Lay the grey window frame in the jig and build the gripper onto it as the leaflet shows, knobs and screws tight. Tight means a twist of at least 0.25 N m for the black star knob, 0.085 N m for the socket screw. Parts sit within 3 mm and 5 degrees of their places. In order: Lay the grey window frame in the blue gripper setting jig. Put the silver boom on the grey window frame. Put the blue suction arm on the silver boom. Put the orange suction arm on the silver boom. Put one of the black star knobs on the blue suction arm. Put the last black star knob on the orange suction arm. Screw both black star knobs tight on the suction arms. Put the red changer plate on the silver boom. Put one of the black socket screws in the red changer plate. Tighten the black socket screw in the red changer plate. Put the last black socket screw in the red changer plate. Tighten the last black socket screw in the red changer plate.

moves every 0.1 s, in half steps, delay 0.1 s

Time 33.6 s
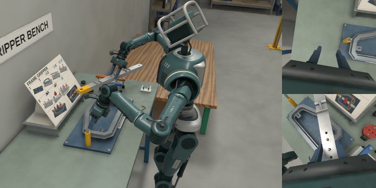C531 R462714654466585459424500565040e534661729 L448707517460592498525513596049e525679473

R483502397497468503500
R478504398498470501500e413492447
R474504396498470501500e416492440
R471506400499470504500e420502433
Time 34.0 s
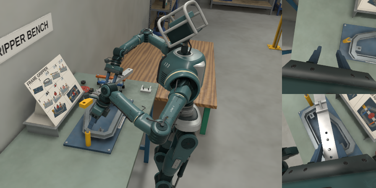C531 R457718631477584451410501544040e514660717 L448707517460592498525513596049e525679473

R470506405497470503500e427510428
R467506413497472503500
R474510434498480501500
R481510457498490501500
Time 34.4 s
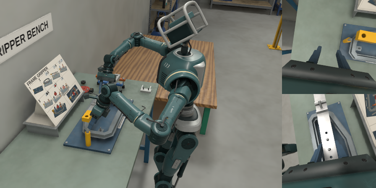C531 R450723611488584448403500522040e499663702 L448707516460592498525513596049e525679473

R491508483
R496502499498500501500
R499496504498500501500
hold
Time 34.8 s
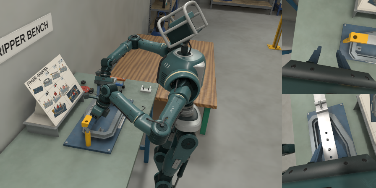C531 R449725610488584447402500521040e497666699 L448707517460592498525513596049e525679473

hold
hold
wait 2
R501490502498500501500
hold
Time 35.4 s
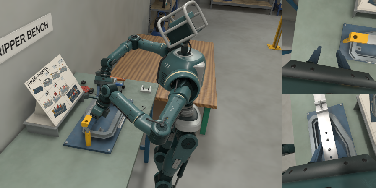C531 R448725610488584447402500522040e497666700 L448707517460592498525513596049e525679473

R504494501
R504500501
R504504501500500500500
R504506501
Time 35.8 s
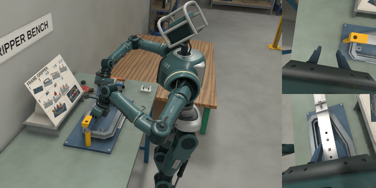C531 R449726610488584447402500522040e497666700 L448707517460592498525513596049e525679473

R504510501
R504514501
R502516501
R502516501
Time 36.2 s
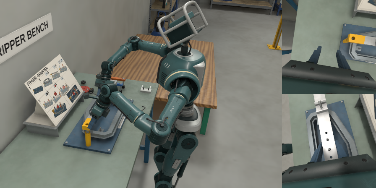C531 R449731610488584447402500522040e497668699 L448707517460592498525513596049e525679473

R502518501
R499518502
R499510502
R501504502
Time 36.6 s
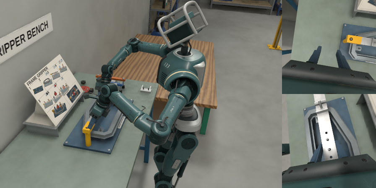C531 R449737609488584447402500522040e497671698 L448707516460592498525513596049e525679473

R499500502
hold
hold
R500500500499500502520
hold
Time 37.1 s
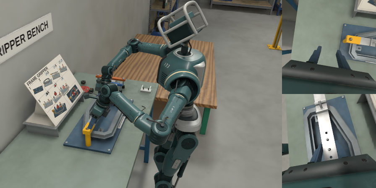C531 R449738609488584447402500522040e497672698 L448707517460592498525513596049e525679473

hold
hold
hold
hold
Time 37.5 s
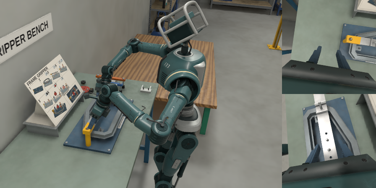C531 R449737609487584447402499522060e497672698 L448707517460592498525513596049e525679473

hold
hold
R500490500
R499478502
R500464506502504501500
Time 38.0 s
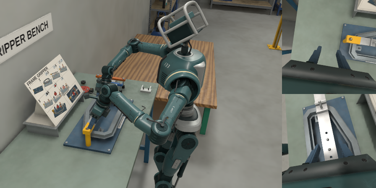C531 R449736609487584447402499522060e497671699 L448707517460592498525513596049e525679473

R504456516502510499500
R504460535501518498500e518466530
R503470553502526499497
R504478566502532499500
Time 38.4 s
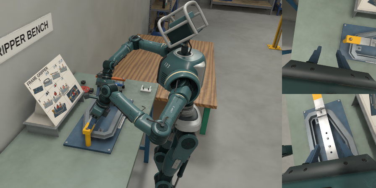C531 R450728615482584449405499532060e501664705 L448707516460592498525513596049e526679473

R504482570502536499500
R504486572502536499500
R506486573503536497500
R506490573503536497500
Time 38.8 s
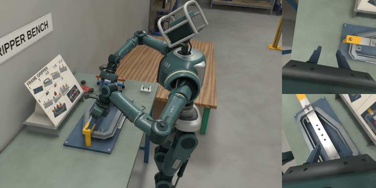C531 R451723633469586458419500559057e511661715 L448707516460592498525513596049e526679473

R506494573503536497497
R506496573503536497500e543488531
R508498573502536499500
R508502573502538499500
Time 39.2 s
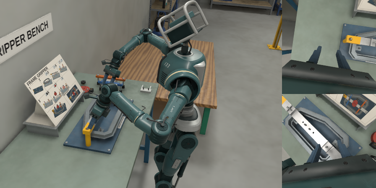C531 R453722649461587469439500579054e521659722 L448707516460592498525513596049e525679473

R508506573503538497497
R506506573501536496500
R508506573501536496500
R508508573503536497500
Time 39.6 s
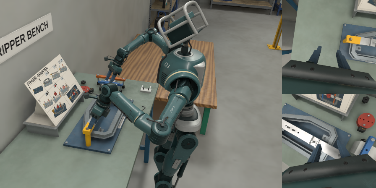C531 R454723663456588481460500592051e531661728 L448707516460592498525513596049e525679473

R508510571503536497500
R510512574501536496500
R510514574501536496500e532504512
R510518574501536496500e530504511
